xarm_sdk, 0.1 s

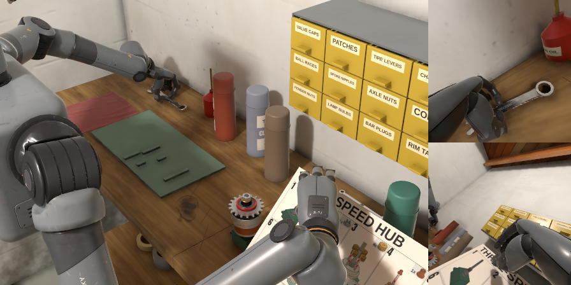R 473 -358 1131, 62 55 -56, 40 39 83, 12, tips 17 32 124, 25 61 124, 6 61 124, -14 61 121. L 686 508 905, 1 0 -100, -98 -19 0, 5, tips 17 -30 108, 25 -58 109, 6 -45 65, -14 -43 57. Base. Camera -139 -918 1780, 48 68 -54, 80 -60 -5
right.set_servo_cartesian([472.6, -358.3, 1130.6, 124.0, 1.1, 132.6])
right.set_gripper_position(111)
right.move_thumb(16.7, 32.3, 123.6)
right.move_index(24.8, 61.2, 124.5)
right.move_middle(5.6, 61.4, 124.3)
right.move_ring(-13.9, 61.4, 121.3)
left.set_servo_cartesian([685.8, 508.3, 904.6, -179.7, -0.1, -78.8])
left.set_gripper_position(40)
left.move_thumb(17.4, -30.2, 107.5)
left.move_index(24.9, -57.6, 108.5)
left.move_middle(5.6, -44.9, 64.5)
left.move_ring(-13.5, -42.6, 57.1)
base.move(0.0, 0.0, 0.0)

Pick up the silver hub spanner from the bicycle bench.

right.set_servo_cartesian([472.2, -358.7, 1130.6, 124.0, 1.1, 132.6])
right.move_thumb(17.1, 31.9, 123.3)
right.move_index(24.7, 61.4, 124.5)
right.move_middle(5.6, 60.7, 124.6)
right.move_ring(-13.9, 61.3, 121.3)
left.set_servo_cartesian([685.9, 508.8, 911.5, -179.6, -0.2, -78.8])
left.set_gripper_position(0)
left.move_thumb(18.3, -35.4, 105.5)
left.move_index(25.0, -53.5, 106.5)
left.move_middle(5.6, -44.5, 65.7)
left.move_ring(-13.5, -42.4, 58.4)
